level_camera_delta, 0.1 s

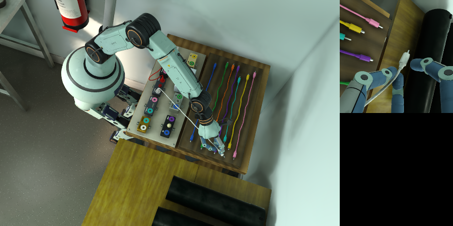R 295 1263 433, 37 78 -50, -46 -31 -83, 14, tips 0 -7 146, 29 17 146, -2 4 142. Base. Camera 2196, 7 90 43, 100 -8 0

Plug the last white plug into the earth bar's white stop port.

R500500500500500500486t500504498i500500500m502496498 B500500500
